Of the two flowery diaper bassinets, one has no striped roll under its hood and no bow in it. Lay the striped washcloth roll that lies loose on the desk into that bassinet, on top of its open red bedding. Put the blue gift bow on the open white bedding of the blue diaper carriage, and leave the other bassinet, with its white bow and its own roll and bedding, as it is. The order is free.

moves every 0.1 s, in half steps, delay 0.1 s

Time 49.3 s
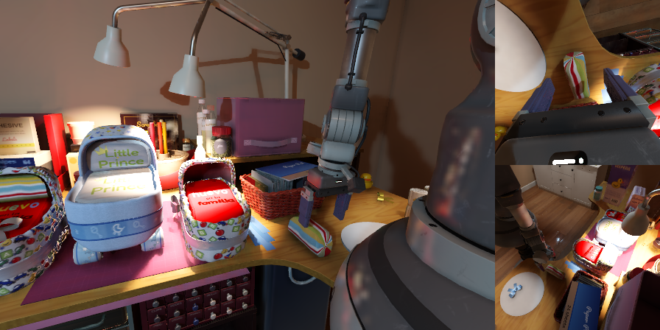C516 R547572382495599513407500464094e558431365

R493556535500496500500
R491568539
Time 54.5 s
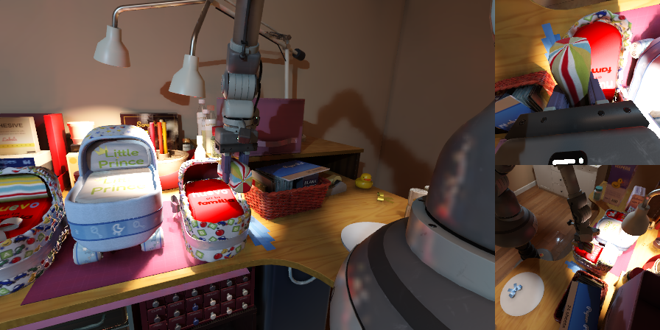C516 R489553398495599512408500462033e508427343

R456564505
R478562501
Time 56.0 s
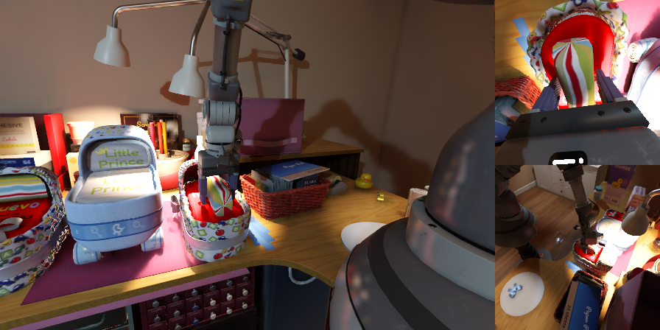C516 R482566399494599513408500462067e502437347

hold
R501488498
R502470497
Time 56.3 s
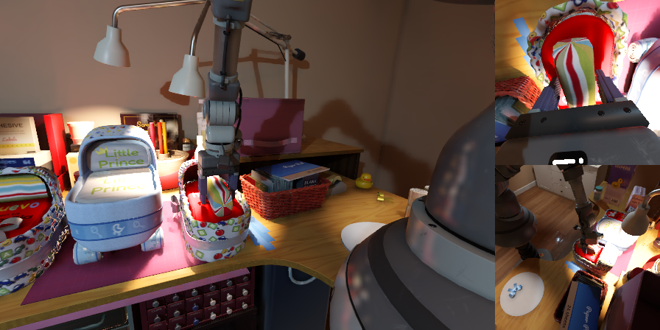C516 R483566399494599513408500462067e503437347

R505440491
R509416489
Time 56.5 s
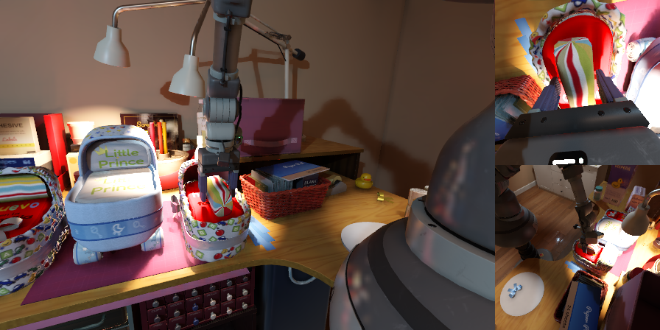C516 R483562398494599513408500462067e503434345

R525400484500504500500
R545400482498510499500
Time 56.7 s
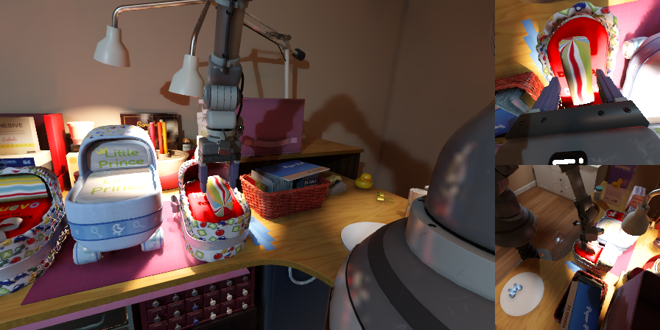C516 R484553397494599514408500462067e506428341

R571426481498522499500
R592458481499536497500
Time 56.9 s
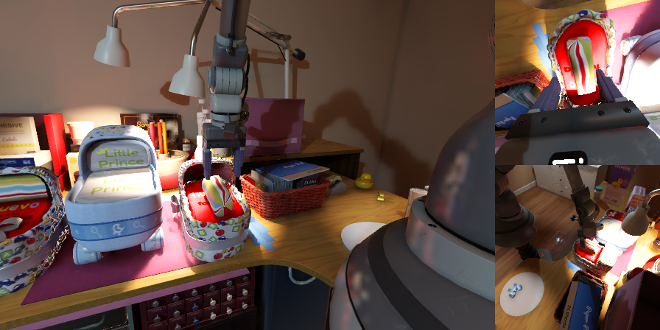C516 R489545395495599514406500466067e509421337

R604490484501544498500
R607506486501548498500
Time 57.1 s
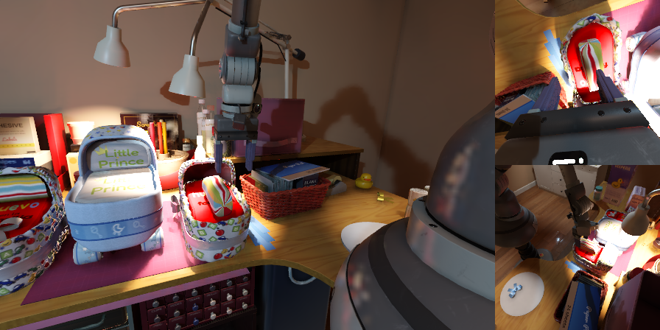C516 R498544394497599514402500479067e512418336

R609514487501548498500
R609514487498548499500
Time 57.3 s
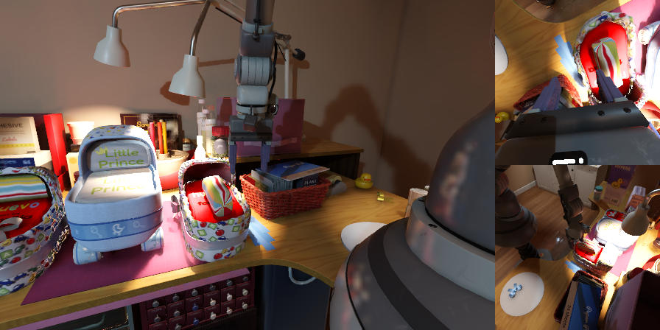C516 R507545393499599515400500493067e515417336

R609516487501548498500
R609516487501548498500
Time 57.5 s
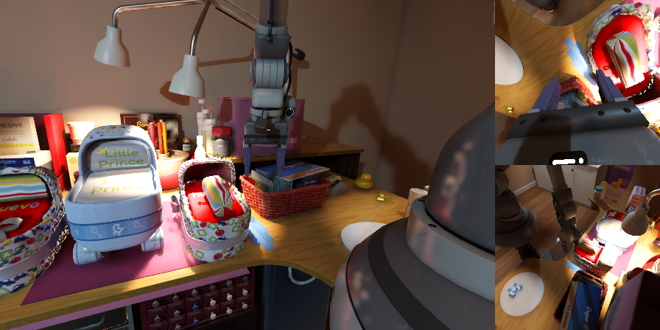C516 R516546391501599515400500507067e518416338

R607516486501548498500
R607514486501546498500
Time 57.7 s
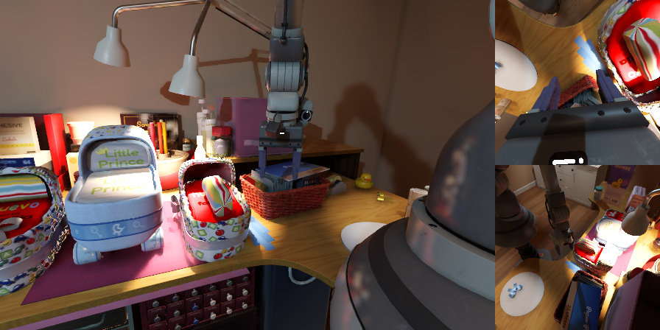C516 R526548390504599515402500522067e521416340

R607514486501546498500
R608516484500546500500
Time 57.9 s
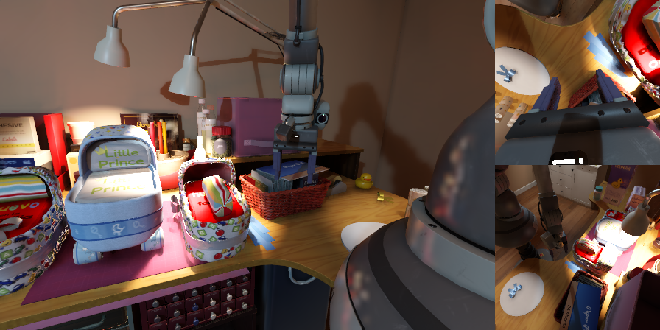C516 R535549389506599515406500535067e525416342

R607516486498548499500
R607516486498548499500
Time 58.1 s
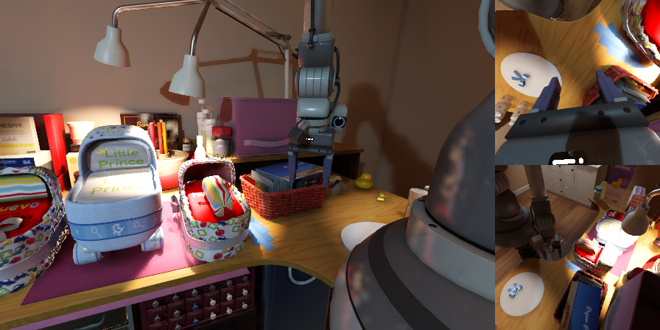C516 R544550388507599514412500548067e530416345

R607518486501548498500
R606522485501548498500
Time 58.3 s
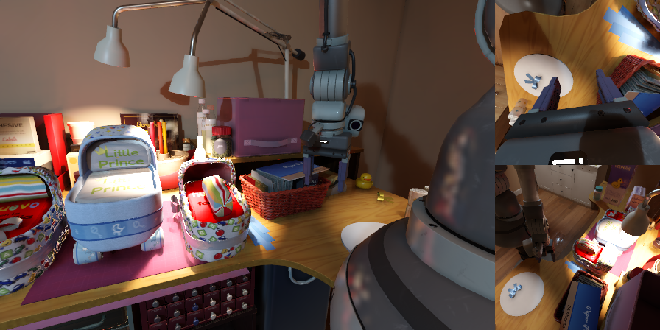C516 R553552387510599512420500560067e534416348

R606528485501546498500
R601534484501546498500
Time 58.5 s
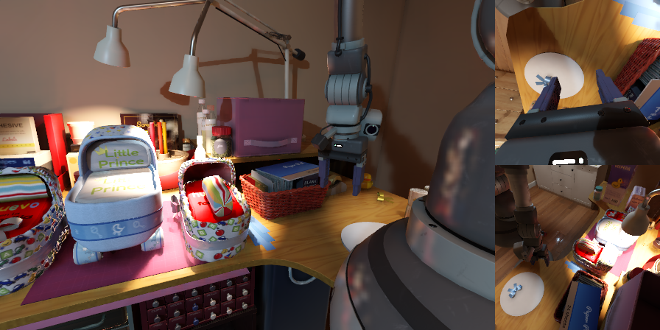C516 R563554385512599511430500571067e540418351

R599540485501546498500
R597546484501548498500
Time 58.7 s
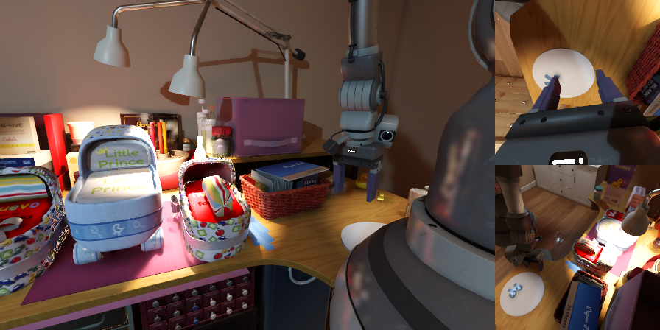C516 R571558384513599510440500580067e546420355

R593552487501548498500
R589558486501546498500
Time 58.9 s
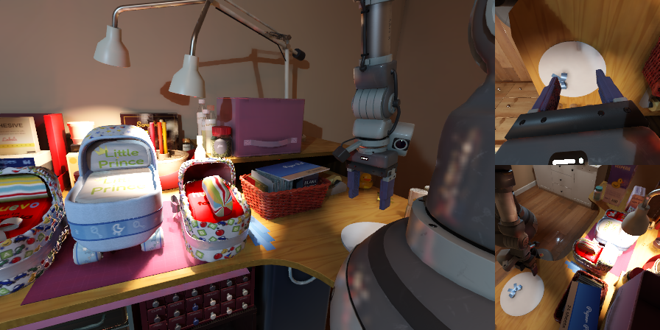C516 R579562383515599508452500588067e553424359

R583562488500540500500
R576562488500532500500
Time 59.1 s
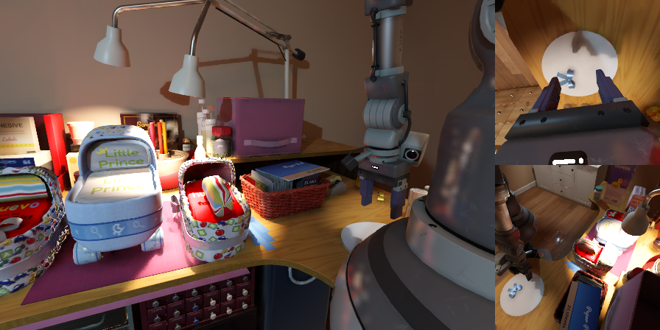C516 R587567382516598506464500593067e560428363

R565558491502520501500
R555552492
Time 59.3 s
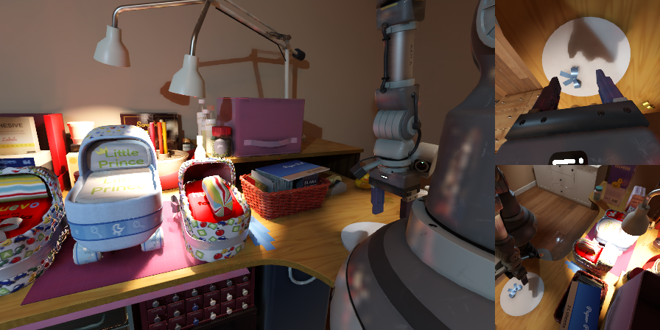C516 R593573381516599504472500596067e568433366

R541540493
R527528497
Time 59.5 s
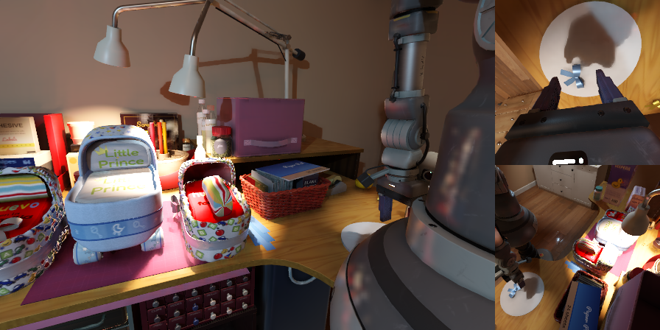C516 R597577380516599505473500596067e576436366

R514514499
hold
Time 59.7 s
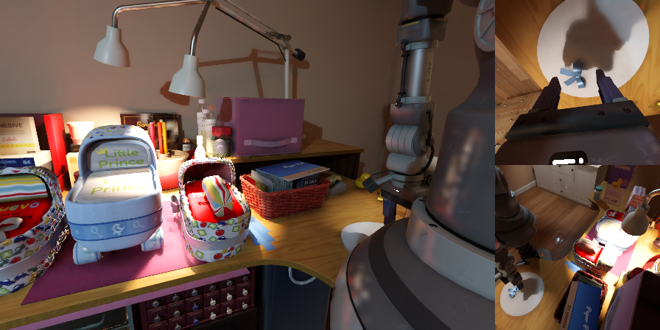C516 R599579380516599505473500596067e578438367

hold
hold
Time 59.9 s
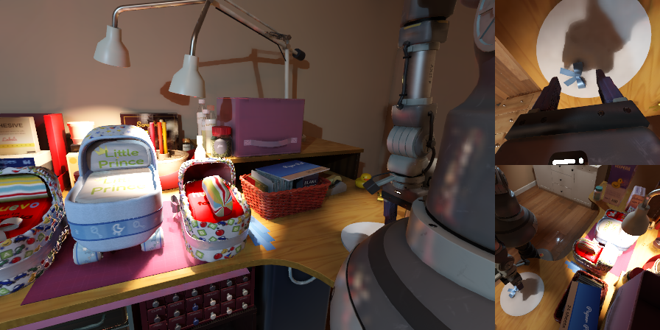C516 R599579380516599505473500596067e579438367

R498508499500500500474
R498518499
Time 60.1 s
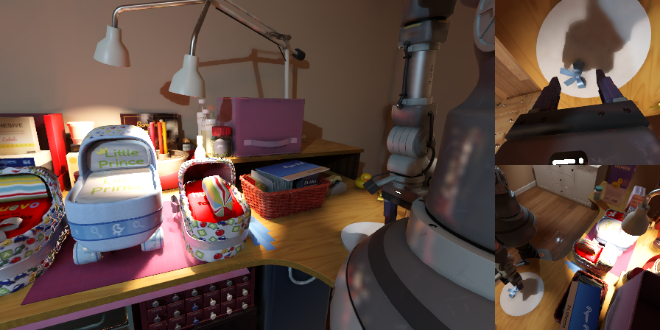C516 R599579380516599505473500596067e579438367

R502536501
R505548503
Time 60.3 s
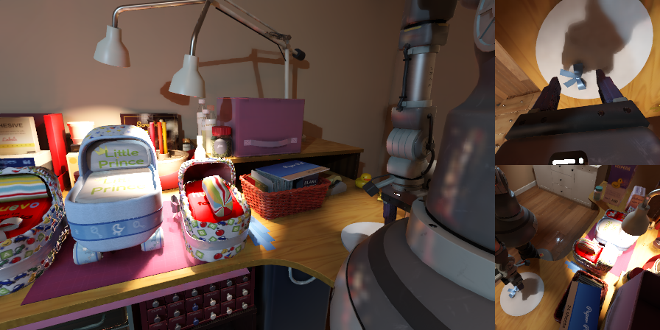C516 R599582380516599505473500596050e580440368

R510552503
R514544504
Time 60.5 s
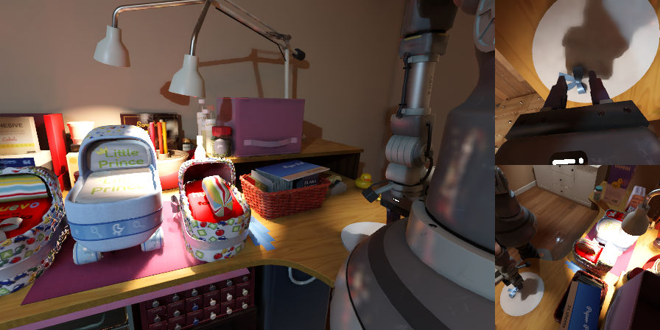C516 R600586380516599505473500596041e583445369

R511532502
R508520502
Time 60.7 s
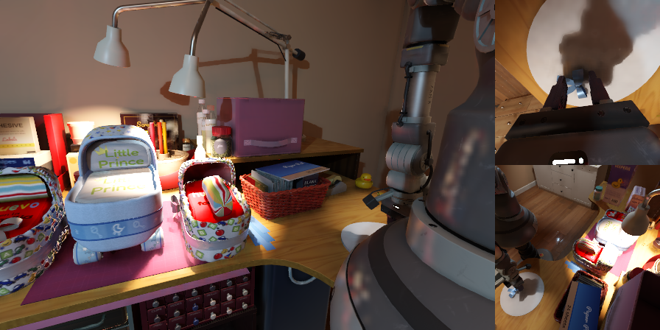C516 R601590381516599505473500596041e585448370

R504510500
hold
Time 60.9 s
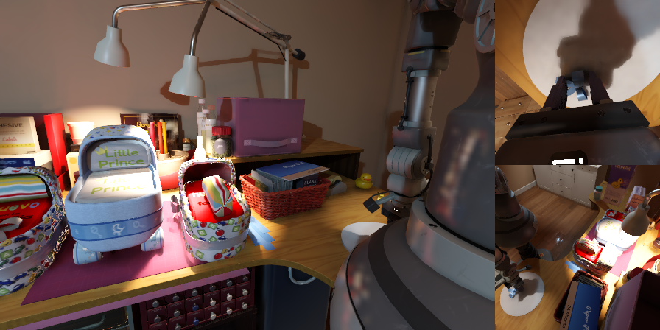C516 R601591381516599505473500596041e586449370

hold
hold
R500500500500500500472
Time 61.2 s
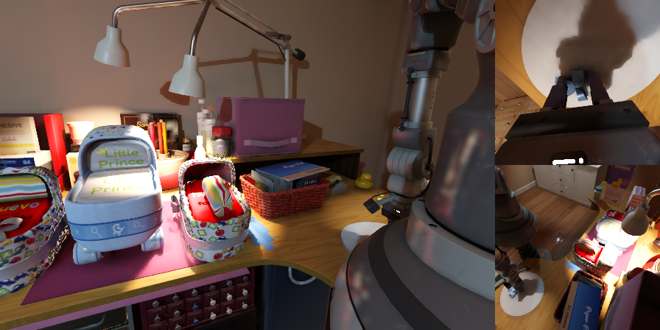C516 R601591381516599505473500596041e586449370

hold
hold
hold
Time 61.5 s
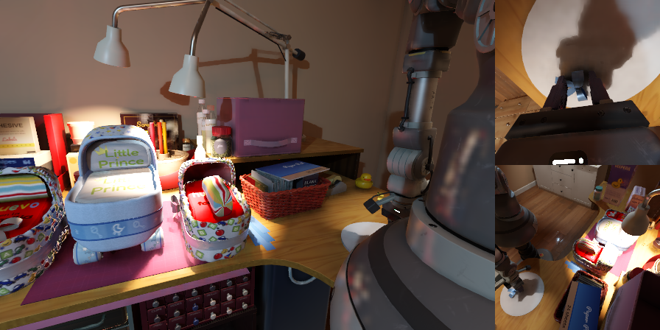C516 R601591381516599505473500596027e586449370

hold
hold
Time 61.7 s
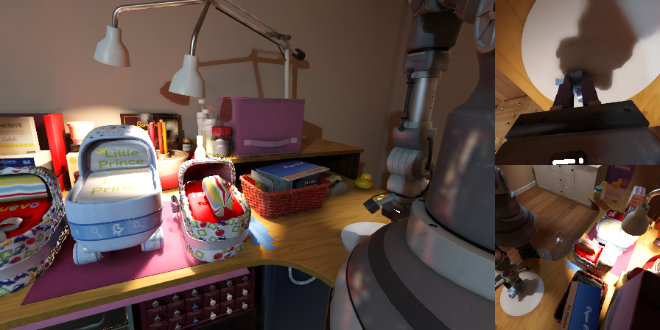C516 R601591381516599505473500596018e586449370

hold
R500498500500500500495
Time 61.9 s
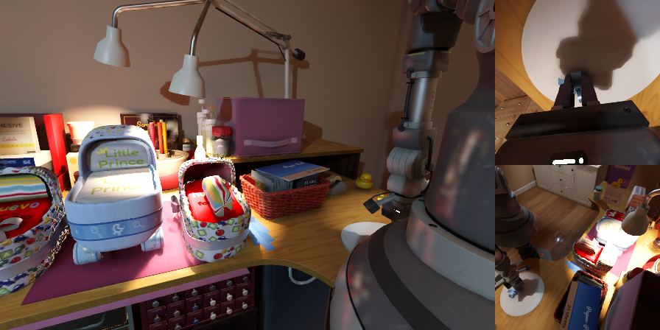C516 R602591381516599505473500596016e586449370

hold
hold
R500500500500500500507
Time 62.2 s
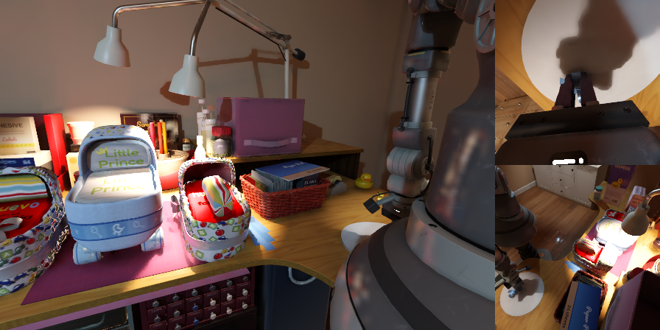C516 R602591381516599505473500596015e586449370

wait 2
R500500500500500500509
R500500500500500500490
hold
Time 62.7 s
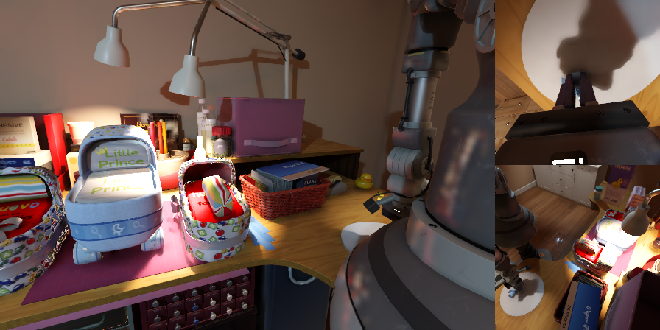C516 R602591381516599505473500596014e586449370

hold
R498486499500500500508
R497468498
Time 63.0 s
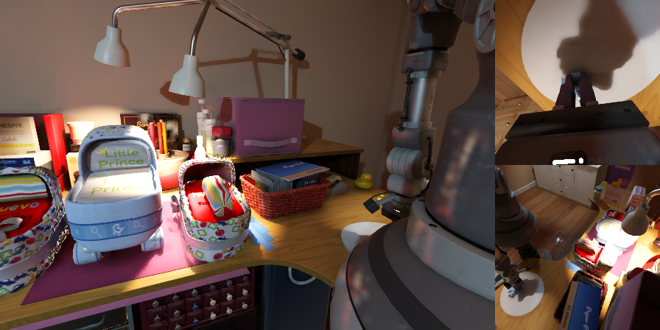C516 R602591381516599505473500596013e586449370

R494438499501500498508
R487416499500500500497
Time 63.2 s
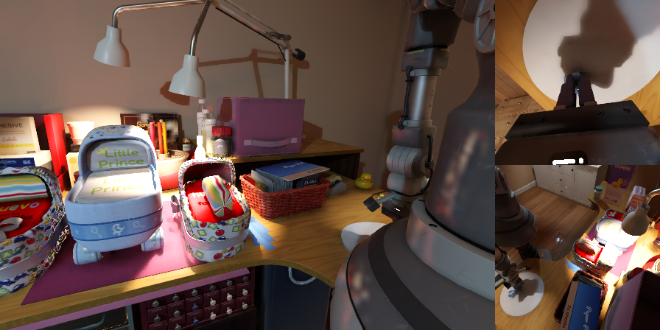C516 R601588381516599505473500596012e584445369

R471394502500496500497
R455386502500490500500
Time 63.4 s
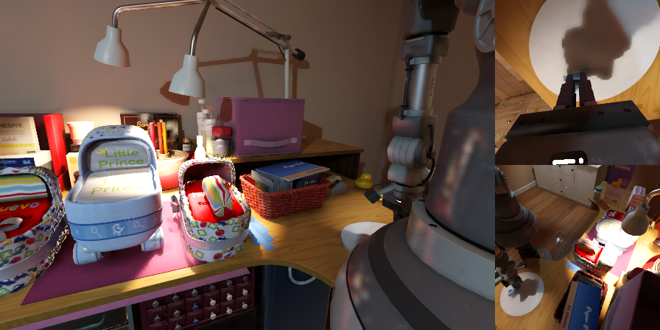C516 R600580381517598505473500596012e578437367

R430390501498482499500
R409402501498476499496
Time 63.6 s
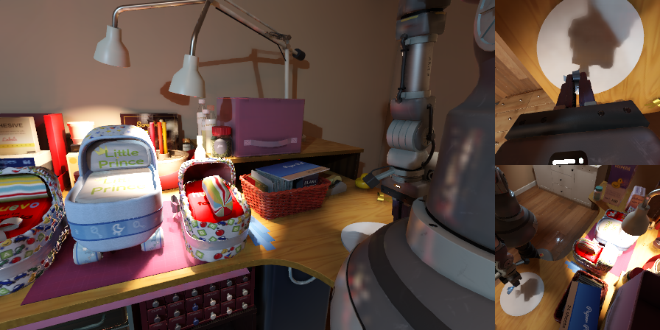C516 R596570381517598506469499595011e568429363

R389422501498474499508
R377440501500474500500
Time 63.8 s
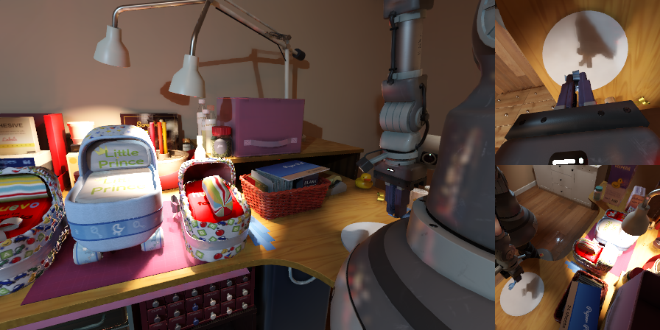C516 R588562381516598507462500593011e556422358

R368452500499474502500
R366458501499474502500e364476443
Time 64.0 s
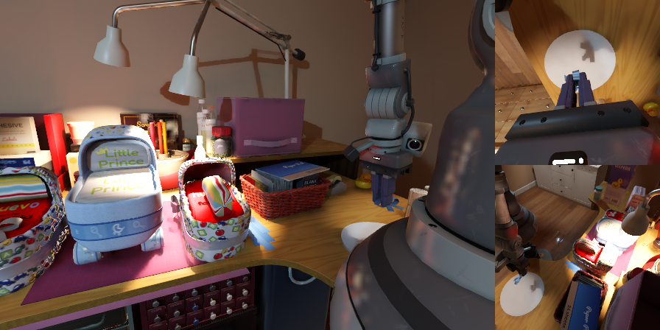C516 R578557381516598508455500589011e546419354

R365460503498472499500e364482436
R366460501498472499500e372488426
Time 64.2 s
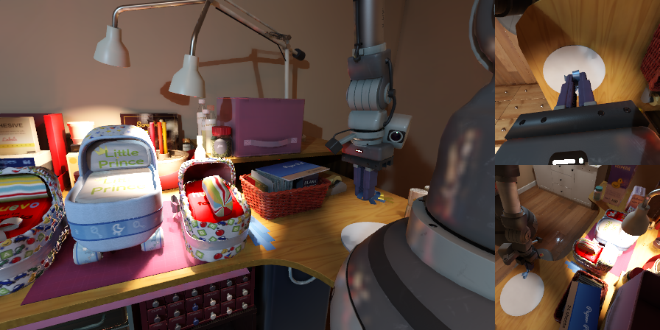C516 R566553382515598509448500586011e534417349

R365460503500472500500e386488421
R366460501500474500500e399492414
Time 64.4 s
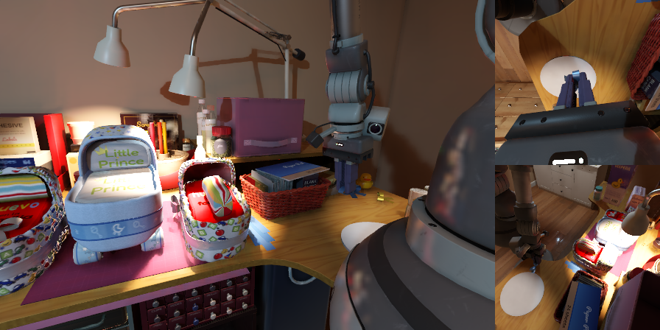C516 R554550382514598510441500581011e523416342

R366462501500474500500e412494417
R366464501500474500500e422498418
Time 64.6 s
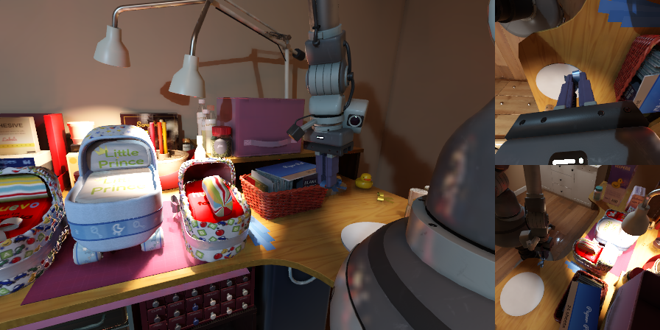C516 R543546382514598511435500576011e515416335

R365466503500472500500e433502424
R363470502499472502500e440506431
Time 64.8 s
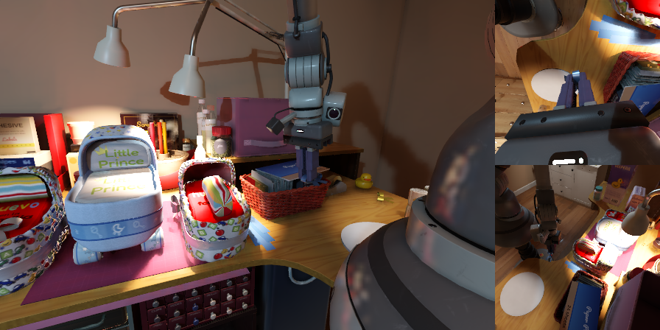C516 R531543382513598512429500571011e509415328

R363474502499472502500
R363476502499474502500
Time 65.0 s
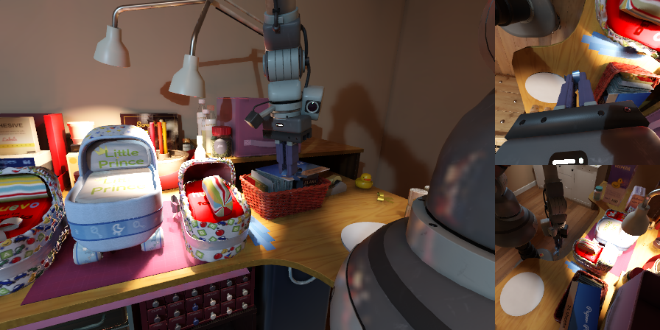C516 R519541383512598513424500565011e504416322

R362480504500474500500
R360484503500474500500
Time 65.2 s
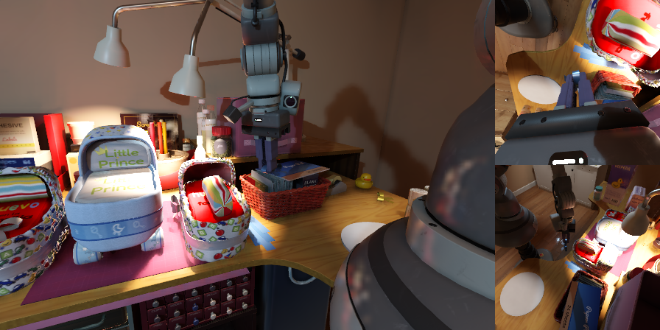C516 R508538383510598514419500558011e499418318

R360490503502472501500
R361492501501472503500
